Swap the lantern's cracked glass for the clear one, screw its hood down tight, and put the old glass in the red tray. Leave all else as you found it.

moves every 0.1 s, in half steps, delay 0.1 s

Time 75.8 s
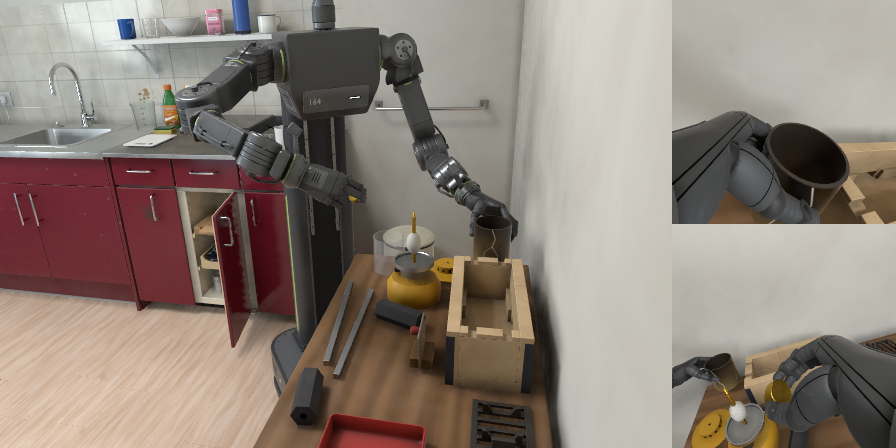C521 R503585502556562555570500429020t513524604i520557605m506558605r491536547l482535543e420548555 L582624530483557420402500520075t514504604i517414605m503419605r490420602l477419589e565603646

L503576503e492498486
L499552503e499496487
L499526503t502473500
hold
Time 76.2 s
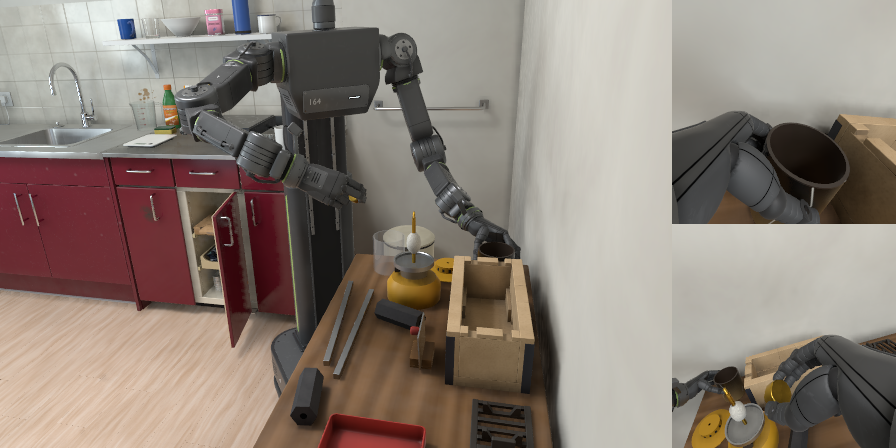C521 R503585502556562555570500429020t513524604i520557605m506558605r491536547l482535543e420548555 L584639530484557419402500519075t514504604i517414605m503419605r490420602l477419589e564603645

hold
hold
L499500503t501480501i500508502m500503500
L500498504t500493501i500502501m500501500
L501498506t500501500i500499500m500499500
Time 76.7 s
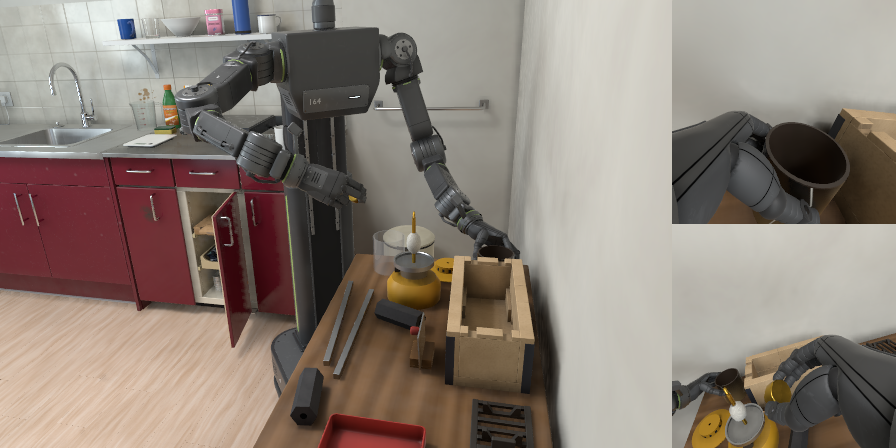C521 R503585502556562555570500429020t513524604i520557605m506558605r491536547l482535543e420548555 L584640530484557419402500519075t514504604i517414605m503419605r490420602l477419589e563603644

L503494512t500501500i500499500m500499500r500498500l500499499
L506480528t500501500m500498500r500497500l500498499
L507464547t500501500i500499500m500497500r500497500l500497499
L502450571500504500500t500505499m500493500r500493500l500495497
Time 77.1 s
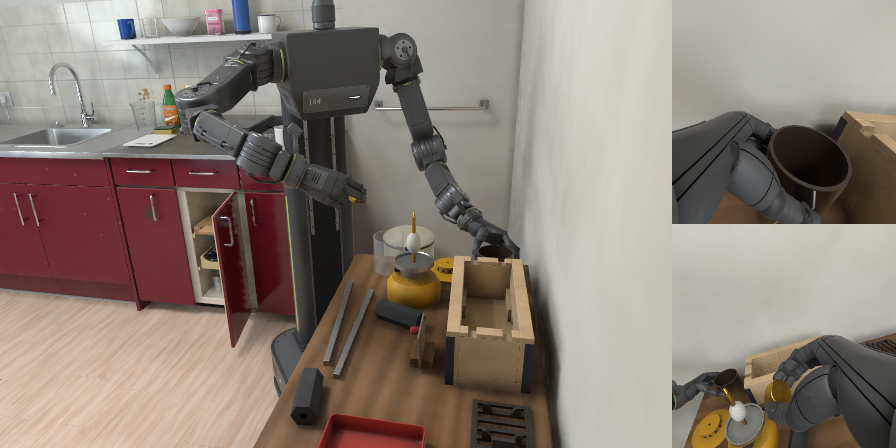C521 R503585502556562555570500429020t513524604i520557605m506558605r491536547l482535543e420548555 L585638533485557419402500519078t514506604i517414605m503417605r490418602l477417589e564603647

L489444585500508500500i500498499l500496498
L454450585500518500500r500495500l500496498
L420462578500526500500t499501500
L397474568500534500500t499500500i500499500
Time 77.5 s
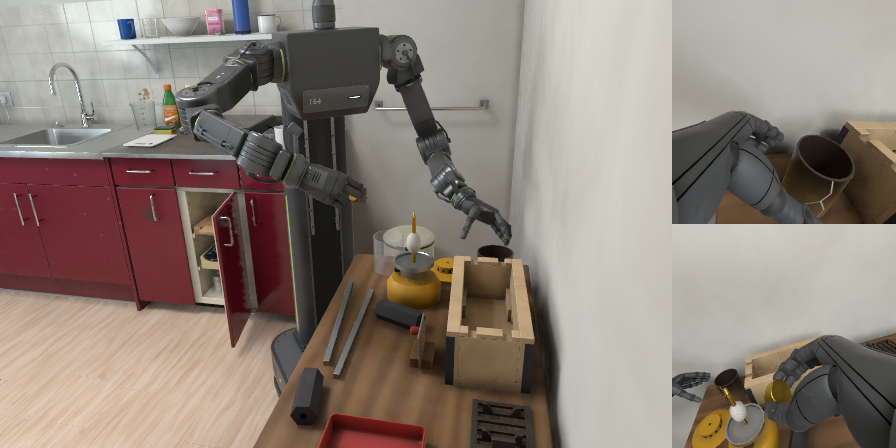C521 R503584502556562555570500429020t513524604i520557605m506558605r491536547l482535543e420548555 L580629547479558421403500525081t513511603i517412604m503411605r490411602l477413586e570603661

L386484564498536501500
L383492561498536501500e500492556
L383500561498536501500e496494552
L383510563500538500500e494494546
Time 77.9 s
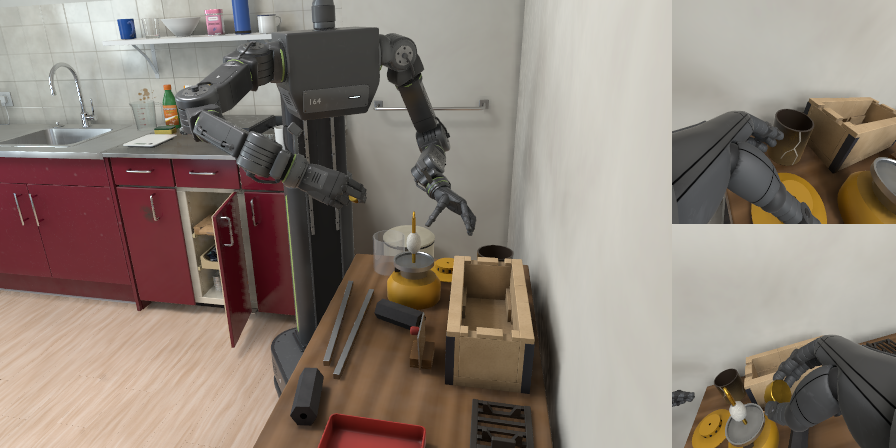C521 R503585502556562555570500429020t513524604i520557605m506558605r491536547l482535543e420548555 L560627559464557427410500545081t513511603i517411604m503411605r490410602l477412586e572601674

L387516561500536500500
L405516552500532500500
L426512540498524501500
L456508525
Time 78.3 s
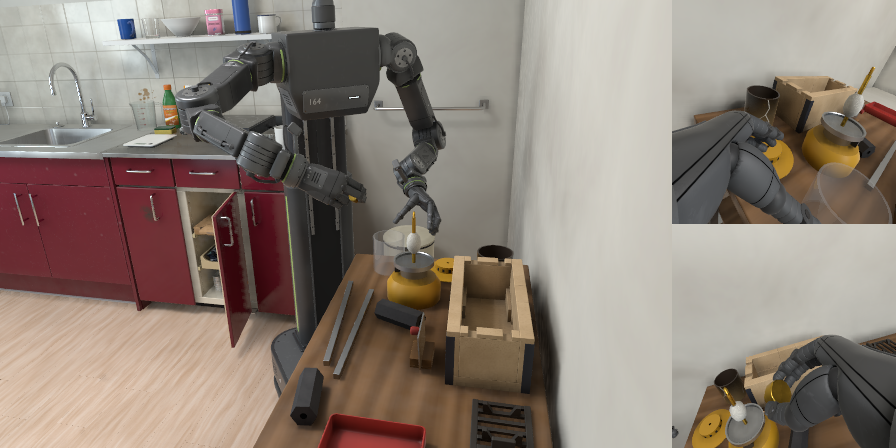C521 R503584502556562555570500429020t513524604i520557605m506558605r491536547l482535543e420548555 L539630570449558436422500563081t513511603i517411604m503411605r490410602l477412586e570600682

L480504513
hold
Rt503515495m499492497 L498500501500502500500
hold
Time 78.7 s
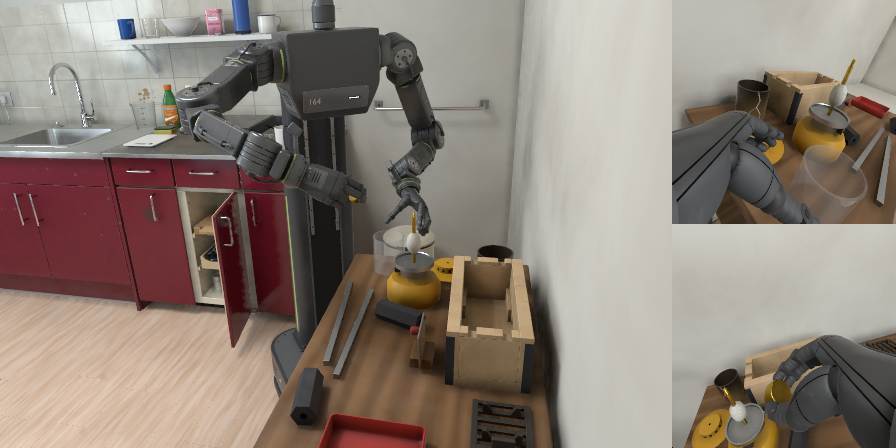C521 R503585502556562555570500429020t513524604i520557605m506558605r491536547l482535543e420548555 L536630571447557437424500565081t513511603i517411604m503411605r490410602l477412586e570600683

hold
L488514488
L474526474
L465536463
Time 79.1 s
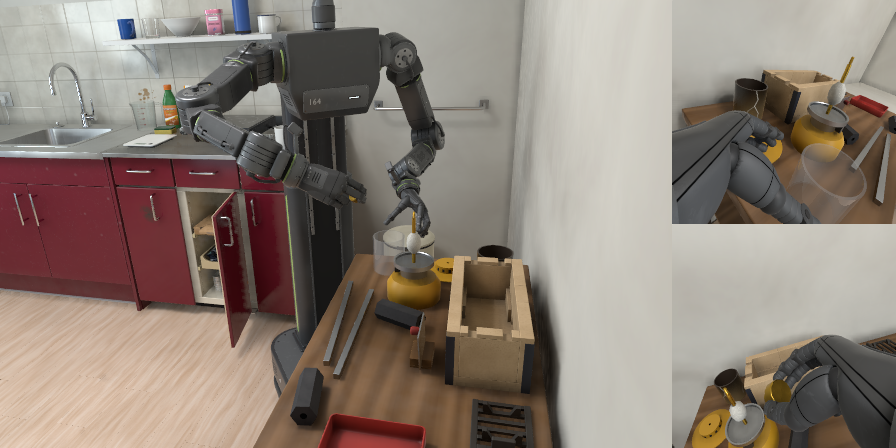C521 R503585502556562555570500429020t514524604i520557605m505557605r491536547l482535543e420548555 L535632570446557438424500565081t513511603i517411604m503411605r490410602l477412586e569600683

L461538460
L465536463
L470530470t500493502i500503501m500503500r500503500l500502501
Rt500515495 L481518482t500491501i500505501m500505500r500505500l500503502
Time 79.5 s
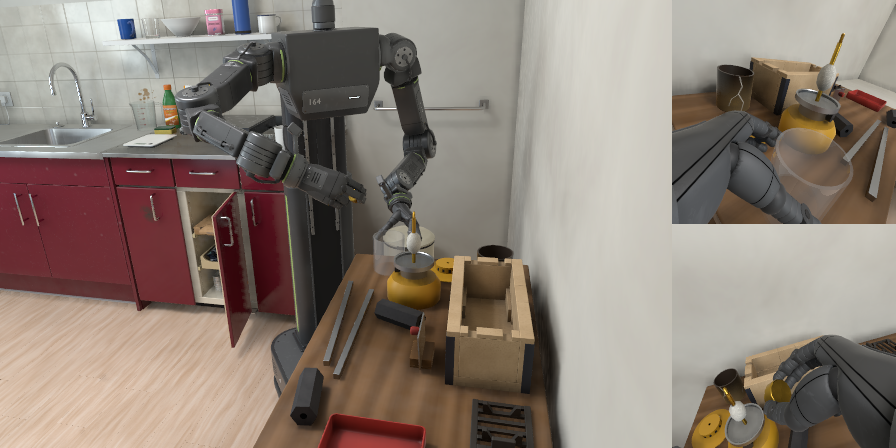C521 R503585502556562555570500429020t514524604i520557605m505557605r491536547l482535543e420548555 L528638562447557438424500565081t513511603i517411604m503411605r490410602l477412586e562604676

L492508491t500492501m500505500r500505500
L497502499t500495500i500499500m500505500r500505500
Lt500501500m500505500r500505500l500503502
Lm500501500r500505500l500504502
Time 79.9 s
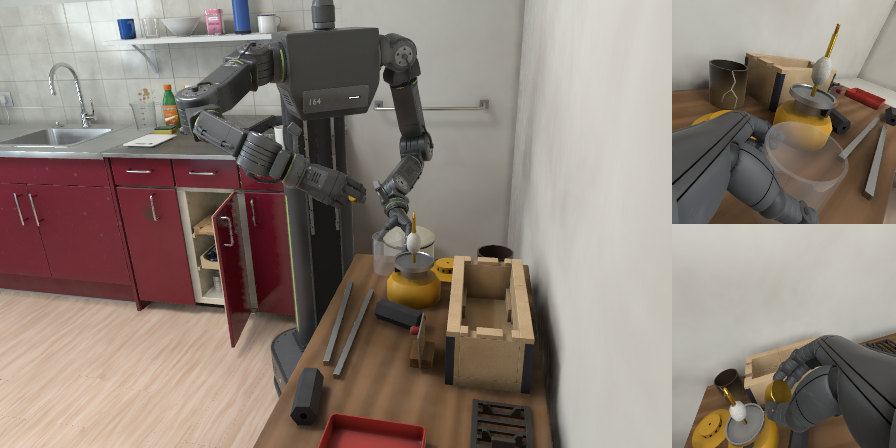C521 R503585502556562555570500429020t513524604i520557605m505557605r491536547l482535543e420548555 L527640560447557438424500565077t513504604i517412605m503417605r490418602l477416588e559606673

Lt500490501i500509502m500501500l500505502
Lt500479501i500512502m500504500
Lt501473500i500514502m500507500
Lm500508500
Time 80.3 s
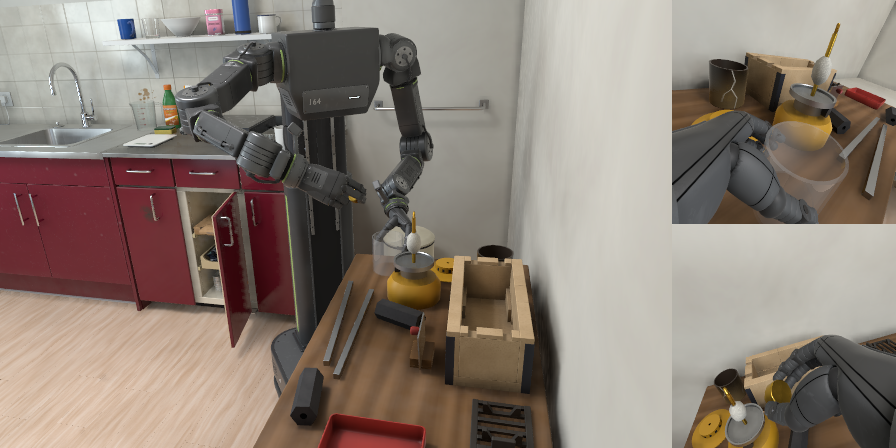C521 R503585502556562555570500429020t513524604i520557605m505557605r491536547l482535543e420548555 L527640560447557438424500565073t513502605i517416605m503417605r490421602l477421590e559606673

L501494502i500513502m500509500r500504500
L501472502e506498499
L502444499e515496496
L504414489500496500500e521496482
